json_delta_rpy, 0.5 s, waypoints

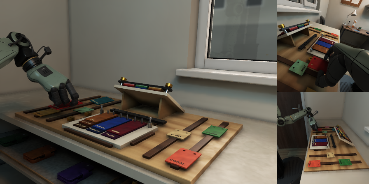R 501 -44 66, 36 -11 -93, -31 -95 -1, 29, tips 22 23 130, 23 89 131, 8 53 78, -13 50 69. Camera -167 -533 277, 93 31 -20, 32 -95 3

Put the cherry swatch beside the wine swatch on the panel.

{"arm": {"position": {"x": -23.3, "y": -198.5, "z": 4.4}, "rotation": {"roll": -0.2, "pitch": -0.1, "yaw": -0.1}, "grip": 0.12, "thumb": {"thumb_x": 0.0, "thumb_y": 3.7, "thumb_z": -0.7}, "index": {"index_x": 0.5, "index_y": -4.4, "index_z": -1.2}, "middle": {"middle_x": 0.0, "middle_y": 0.1, "middle_z": 0.0}, "ring": {"ring_x": 0.0, "ring_y": 0.0, "ring_z": -0.1}}}
